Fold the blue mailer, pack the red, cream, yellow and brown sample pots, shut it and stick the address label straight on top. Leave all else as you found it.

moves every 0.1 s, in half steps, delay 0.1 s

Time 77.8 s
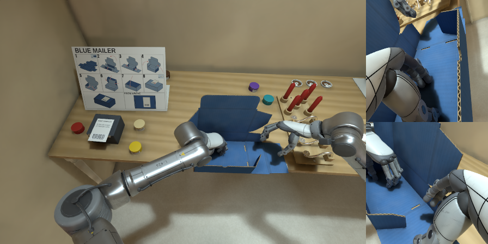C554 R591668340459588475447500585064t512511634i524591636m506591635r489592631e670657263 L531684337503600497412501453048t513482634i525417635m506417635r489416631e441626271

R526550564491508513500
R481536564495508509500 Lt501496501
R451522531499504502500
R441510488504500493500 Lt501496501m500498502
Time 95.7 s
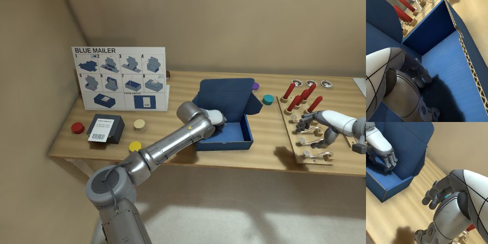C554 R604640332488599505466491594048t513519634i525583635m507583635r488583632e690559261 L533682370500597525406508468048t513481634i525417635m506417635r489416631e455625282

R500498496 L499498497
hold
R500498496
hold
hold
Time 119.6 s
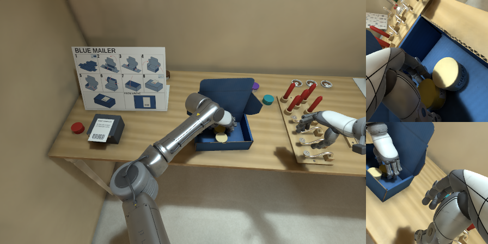C554 R604640332488599505466491594048t513519634i525583635m507583635r488583632e689558261 L541682370501597526400500506067t512491634i525407636m507408636r489407631e467631288

L500454487
L498412477
L494394468500492500500
L486398461498482499500
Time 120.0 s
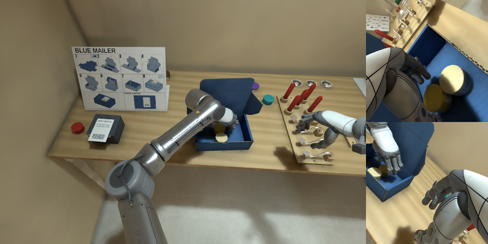C554 R604640332488599505466491594048t513519634i525583635m507583635r488583632e689558261 L541670366501596526400500505067t512491634i525407636m507408636r489407631e462625287

L466426456497466496500
L451456451496450496500
L445474450496442496500
L445478450497440496500
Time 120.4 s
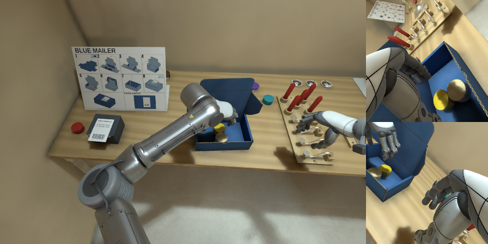C554 R604640332488599505466491594048t513519634i525583635m507583635r488583632e689559261 L531656355494597524405502470067t512491634i525407636m507408636r489407631e447621278

L446478451497440496500
L446476452497440496500
L442474460496440496500
L436472468496442496500
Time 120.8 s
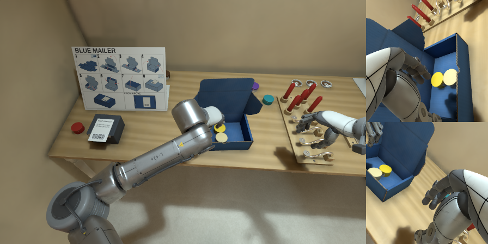C554 R604640332488599505466491594048t513519634i525583635m507583635r488583632e689559261 L518651346488598518428504431067t512491634i525407636m507408636r489407631e437621268

L425464480496442498500
L417458492496440498500
L413452499496440498500e479464483
L409450503496440498500
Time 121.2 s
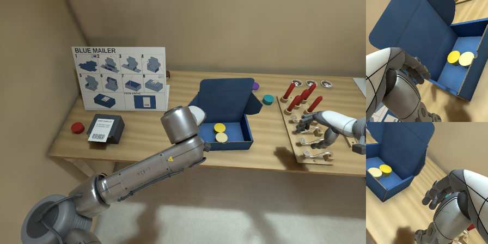C554 R604640332488599505466491594048t513519634i525583635m507583635r488583632e689559261 L501642343485598509465504406067t512491634i525408636m507408636r489407631e431615261

L408450505496440498500
L407448507495440497500
L405448506495440497500
L412452505496444500500
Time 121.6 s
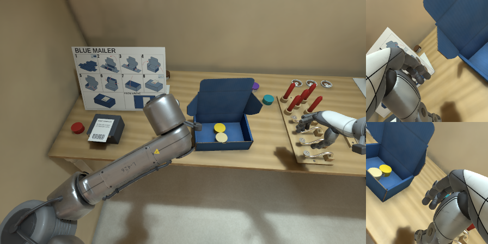C554 R604640332488599505466491594048t513519634i525583635m507583635r488583632e689559261 L480632344487599500510501400067t512491634i525408636m507408636r489407631e428608259

L448468501497466501500
L483486498
hold
hold
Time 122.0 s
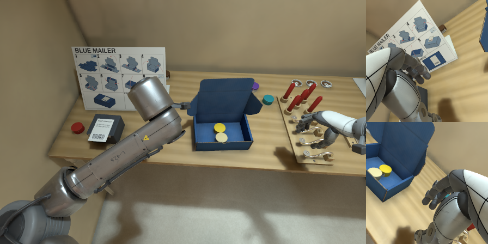C554 R604640332488599505466491594048t513519634i525583635m507583635r488583632e689558261 L473628344487599497525500403067t512491634i525408636m507408636r489407631e427605259

hold
B506502496
L501498498 B516506489
B526511482
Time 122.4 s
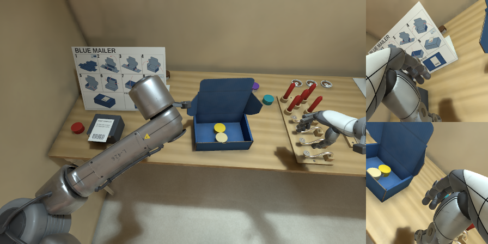C554 R606639333488599506468491594048t513519634i525583635m507583635r488583632e689559262 L475627348486599497523501403067t512491634i525408636m507408636r489407631e428605264

B536514476
B544516471
B548518467
B550519465
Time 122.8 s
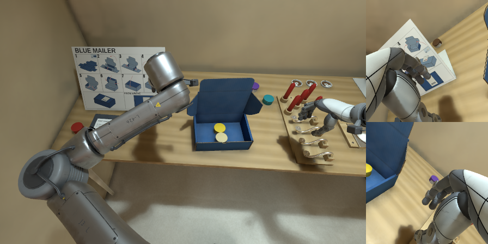C554 R614640351489599506477492597048t513519634i525583635m507583635r488583632e690559270 L486628378486599498513500401067t512491634i525408636m507408636r489407631e430605294

B551519465
B548518468
B542516472
B535514476
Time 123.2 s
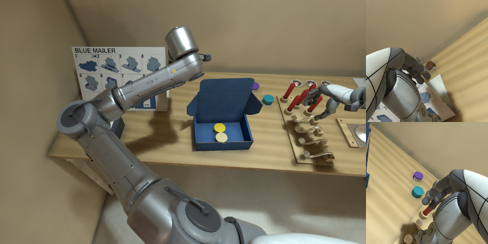C554 R624640366490599507486492599048t513519634i525583635m507583635r488583632e692558278 L498629406486599499504500400067t512491634i525407636m507408636r489407631e435605328

B525510482
B514505490
hold
hold
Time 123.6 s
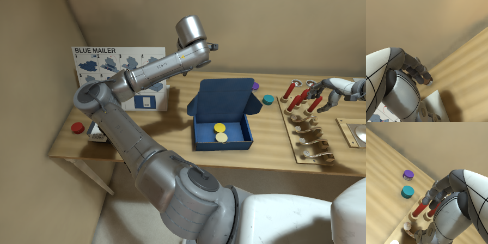C554 R627640370490599507489492599048t513519634i525583635m507583635r488583632e694558281 L503628412486599500501500400067t512491634i525407636m507408636r489407631e438605339

hold
hold
hold
hold
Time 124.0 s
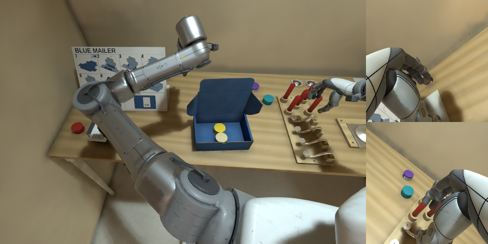C554 R627640370490599507489491599048t513519634i525583635m507583635r488583632e693558281 L503628412486599500502500400067t512491634i525408636m507408636r489407631e438605339

hold
hold
hold
hold
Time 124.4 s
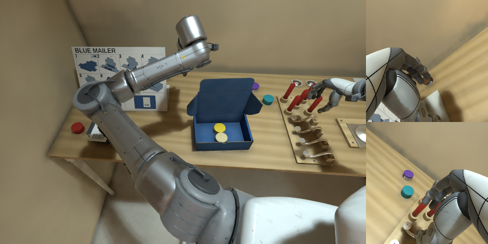C554 R627639370490599508489491599048t513519634i525583635m507583635r488583632e693558281 L503628412486599500502500400067t512491634i525407636m507408636r489407631e438605339

Le501486502
Le491456496
Le488436489
L501496496e491428487
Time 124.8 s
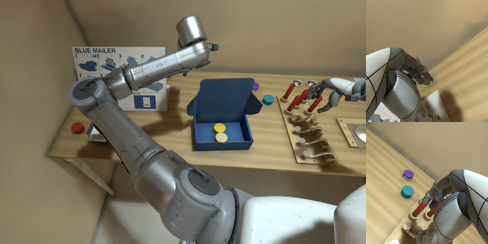C554 R627639370490599507489491599048t513519634i525583635m507583635r488583632e693558281 L503628412486599500502500400067t512491634i525408636m507408636r489407631e437597338

Le495432488
Le498440489
Le500444490
Le506448493
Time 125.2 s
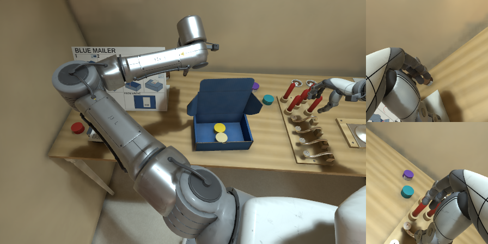C554 R627640370490599507489491599048t513519634i525583635m507583635r488583632e693559281 L503628412486599500502500400067t512491634i525408636m507408636r489407631e436583335

Le508450494
Le508454494
Le510456494
Le512456495
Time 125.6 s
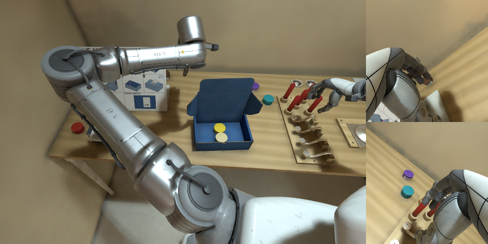C554 R627640370490599507489491599048t513519634i525583635m507583635r488583632e693558281 L503628412486599500501500400067t512491634i525408636m507408636r489407631e437572333

Le514456495
Le517456498
Le519456498
Le515466497
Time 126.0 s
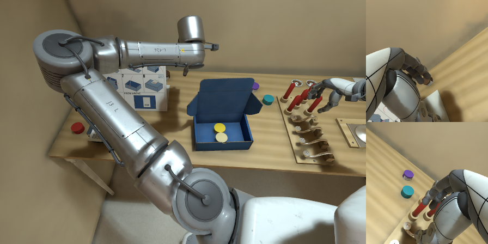C554 R627640370490599507489491599048t513519634i525583635m507583635r488583632e693558281 L503628412486599500502500400067t512491634i525408636m507408636r489407631e440562331

hold
hold
hold
L500518535501504523500
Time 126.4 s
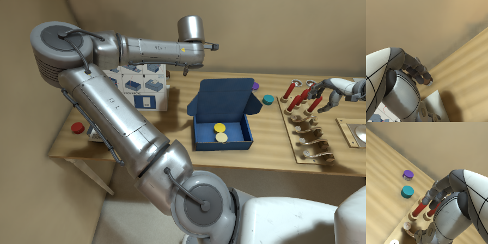C554 R627639370490599507489491599048t513519634i525583635m507583635r488583632e693558281 L502628413484599500501500400067t512491634i525408636m507408636r489407631e440560331

L501536574503510546500
L507546592503512556500e602508588
L505546590503512554500e606516583
L499544582505510548500e596528570
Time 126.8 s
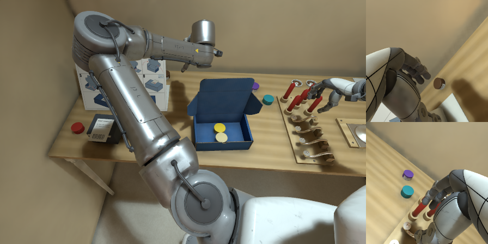C554 R627640370490599507489492599048t513519634i525583635m507583635r488583632e693558281 L501637430452587503494500400067t512491634i525408636m507408636r489407631e459562347

L492546576505508540500
L487548571503504530500
L484552566504500519500
L482552559504498509500
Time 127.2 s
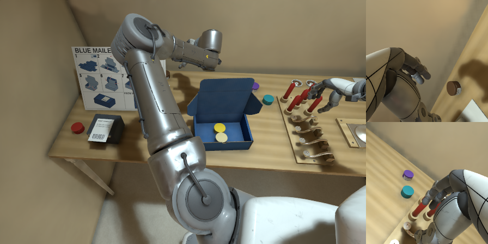C554 R627640370490599508489491599048t513519634i525583635m507583635r488583632e693558281 L498647446433574505492499400067t512491634i525408636m507408636r489407631e474571358

L478552556503496503500
L477550554502496500500e543554525
L477552552502496500500
L477552552502494500500
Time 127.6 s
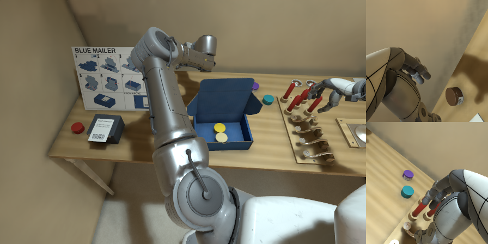C554 R627640370490599508489491599048t513519634i525583635m507583635r488583632e693558281 L492660460432573502497499400067t512491634i525408636m507408636r489407631e483582363

L480548551502494499500
L487528530
L494508507
hold
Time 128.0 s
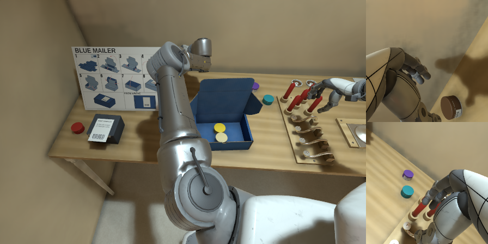C554 R627640370490599507489491599048t513519634i525583635m507583635r488583632e694558281 L490665466432573500499500400067t512491634i525408636m507408636r489407631e488592365

hold
L478524499
L457548498
L450552496
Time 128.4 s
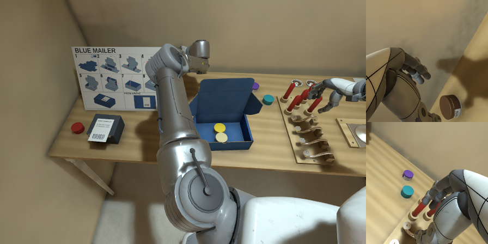C554 R627640370490599507489491599048t513519634i525583635m507583635r488583632e694558281 L484672466432573501499500400067t512491634i525408636m507408636r489407631e486595365

L455542498
L464534497
L472528497e504528501
L474526496e506522501
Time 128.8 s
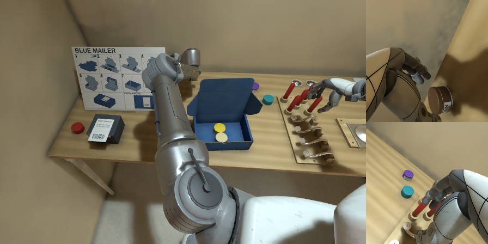C554 R627639370490599507489491599048t513519634i525583635m507583635r488583632e694558281 L477679466432573501499500400067t512491634i525408636m507408636r489407631e484601364

L476524496e502526499
L486514497
L495504497
hold
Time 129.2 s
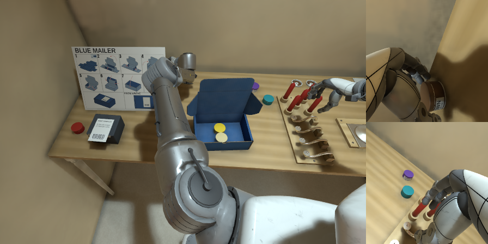C554 R627640370490599507489491599048t513519634i525583635m507583635r488583632e694558281 L474683466432573501499500400067t512491634i525408636m507408636r489407631e483603364

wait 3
L501496496
L501494496
hold
hold
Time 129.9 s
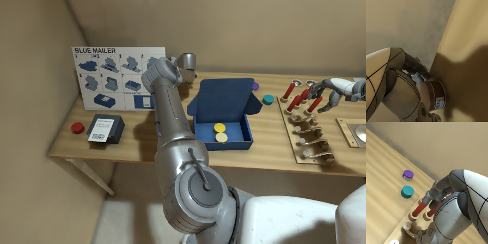C554 R627640370490599507489491599048t513519634i525583635m507583635r488583632e694558281 L474682466432573501499500400067t512491634i525408636m507408636r489407631e483603364

hold
Lt501497500i500503500m500504500r500503500
Lt501493500i500506500m500507500r500507500
Lt502490500i500509500m500510500r500510500
Lt502489500i500510500m500506500r500511500
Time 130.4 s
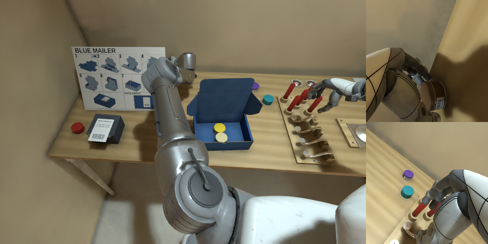C554 R627640370490599507489491599048t513519634i525583635m507583635r488583632e694558281 L474682466432573501499500400055t513485634i525413636m507415636r489413631e483603364

Lt501497500i500505500m500506500r500505500
Lt500502500m500501500r500504500
Lt500490499i499506499m500504499r500504500
Lt502476495i499513497m500506498
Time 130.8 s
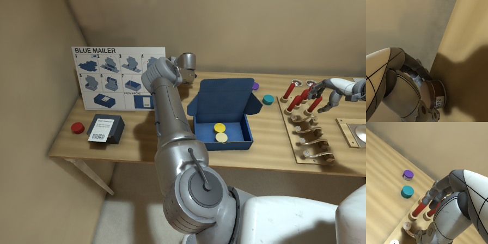C554 R627640370490599507489491599048t513519634i525583635m507583635r488583632e694558281 L474682466432573501499500400046t513481634i525419636m507419636r489422631e483603364

Lt502469492i499517496m500509497
Lt502474494i499515497
L513482497t501477495i498516497m499511498r500503500
L536454496t501480496i498514498m499510498
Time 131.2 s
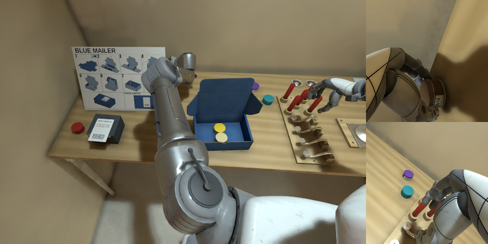C554 R627640370490599507489491599048t513519634i525583635m507583635r488583632e694558281 L475681466432573501499500400043t514479634i525419635m507419635r489424631e483602364

L553430492t501482496i499513498m500509498
L557420487t500484497i499511498m500508498
L555418470500502502500t500487498i499510498m500507498e503434497
L551418449500506502500t500488498i499509498e482420488
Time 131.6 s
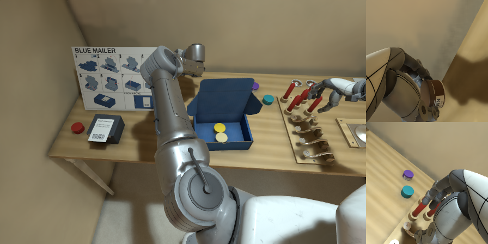C554 R627640370490599507489491599048t513519634i525583635m507583635r488583632e694558281 L488664462432573503497501400044t514480634i525420635m507419635r489426631e483590364

L545418431498508500500t500489498m500506498e466420479
L543418424498508500500t500489498i499508499m500505499e465426475
L541418421t500488498e475432476
L539416423498500500500t500486498m500505499e481440477
